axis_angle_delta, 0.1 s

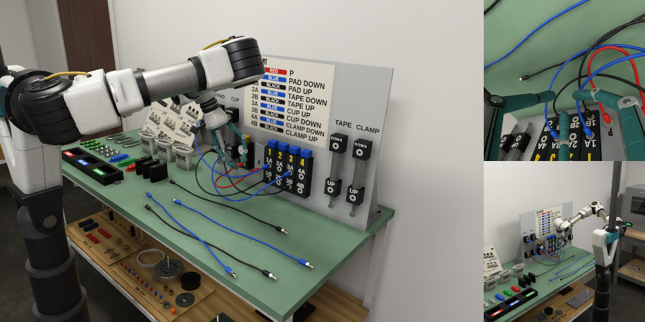R 589 -138 184, 24 -33 -91, 81 59 0, 30, tips 0 -22 199, 18 10 200, -19 11 199. Base. Camera -223 -933 668, 67 63 -38, 69 -72 1

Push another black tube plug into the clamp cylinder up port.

position: -1.3 -6.5 -3.2; rotation: -0.09 -0.19 -0.98 12.8; gripper: 3.0; thumb: 0.0 0.0 0.0; index: 0.0 0.0 0.0; middle: 0.0 -0.1 0.0
base: 0.0 0.0 0.0
